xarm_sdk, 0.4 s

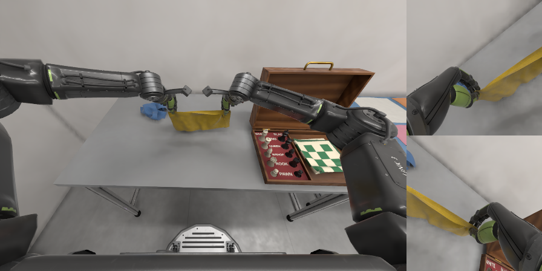R 586 -101 139, 8 0 -100, 100 -1 8, 0, tips 15 41 123, 24 56 125, 6 55 125, -10 43 56, -22 42 51. L 585 136 142, 9 0 -100, -100 1 -9, 0, tips 16 -43 122, 23 -55 125, 6 -53 124, -10 -43 56, -22 -41 51. Base. Head 0 49. Camera 102 0 530, 66 0 -75, 0 -100 0
right.set_servo_cartesian([585.9, -101.0, 139.0, 175.2, 0.1, 89.3])
right.set_gripper_position(0)
right.move_thumb(15.5, 40.8, 122.9)
right.move_index(23.8, 55.7, 124.8)
right.move_middle(5.5, 55.4, 124.5)
right.move_ring(-9.7, 42.7, 55.9)
right.move_little(-21.7, 41.5, 51.0)
left.set_servo_cartesian([585.3, 136.2, 142.5, -175.1, 0.2, -90.8])
left.set_gripper_position(0)
left.move_thumb(16.0, -42.6, 122.5)
left.move_index(23.4, -54.7, 124.7)
left.move_middle(6.2, -53.4, 124.0)
left.move_ring(-10.0, -43.4, 55.7)
left.move_little(-21.8, -41.5, 51.1)
base.move(0.0, 0.0, 0.0)
head.move(-0.1, 48.7)

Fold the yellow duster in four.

right.set_servo_cartesian([578.7, -101.7, 107.7, 174.1, 0.1, 89.4])
right.move_thumb(17.2, 57.1, 115.8)
right.move_index(22.0, 47.1, 121.5)
right.move_middle(5.2, 46.8, 120.4)
right.move_ring(-9.9, 43.0, 56.4)
right.move_little(-21.2, 41.6, 51.8)
left.set_servo_cartesian([578.4, 137.3, 119.0, -174.1, 0.2, -90.8])
left.move_thumb(17.2, -57.8, 116.1)
left.move_index(21.5, -45.9, 121.5)
left.move_middle(5.9, -46.4, 120.9)
left.move_ring(-10.2, -43.7, 55.5)
left.move_little(-21.3, -41.3, 51.3)
base.move(0.0, 0.1, 0.0)
